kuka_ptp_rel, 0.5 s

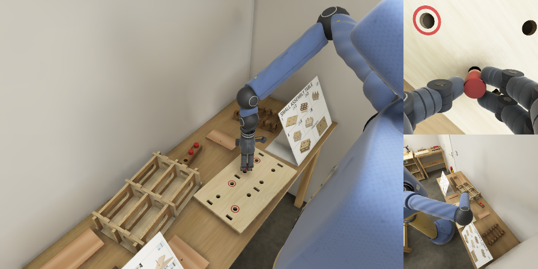R joints 95 46 -125 122 -60 -13 24, 579 -259 90, 1 1 -100, -73 68 0, 15, tips 0 -18 175, 15 20 178, -15 19 177. Torso joints 855. Base. Camera 45 472 1083, 56 -49 -67, -70 -72 -5

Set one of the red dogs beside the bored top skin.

PTP_REL {A1 -1.17, A2 -0.63, A3 -0.23, A4 -0.58, A5 0.24, A6 -1.42, A7 0.11}
GRIP(0.5)
SET_thumb({thumb_x 0.0, thumb_y -1.6, thumb_z 1.1})
SET_middle({middle_x 0.0, middle_y 1.7, middle_z 1.1})
